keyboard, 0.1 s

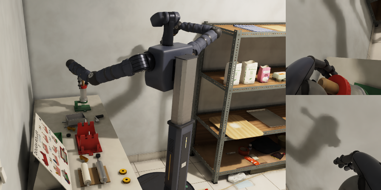R 210 514 2406, 0 100 0, -68 0 73, 96, tips 15 -12 123, 21 106 124, 4 106 125, -13 107 122, -28 104 102. L -437 768 2095, -1 100 1, -47 0 -88, 55, tips 16 -11 125, 24 -80 125, 7 -81 126, -10 -41 57, -22 -41 51. Base. Camera 961, 1 37 93, 100 -4 0

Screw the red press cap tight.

L> s1 q3 z5 thumb 0 1 0 index 0 -2 0 middle 0 -2 0
